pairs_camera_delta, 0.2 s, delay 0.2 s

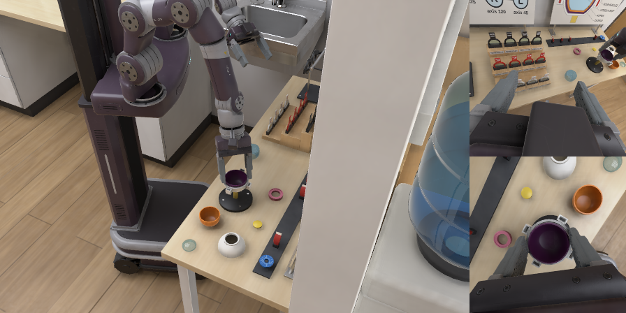R 3 55 1348, 8 92 38, -98 15 -16, 67. L 73 -329 1561, 46 87 -15, -79 33 -51, 94. Base. Camera 1062, -1 -73 -68

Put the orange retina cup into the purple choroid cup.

R: position x=+0 y=+0 z=+0 rotation rx=+0.0 ry=-0.1 rz=+0.2 grip=+11 | L: position x=+0 y=+0 z=+0 | base forward=+0 left=+0 turn_left=+0.0
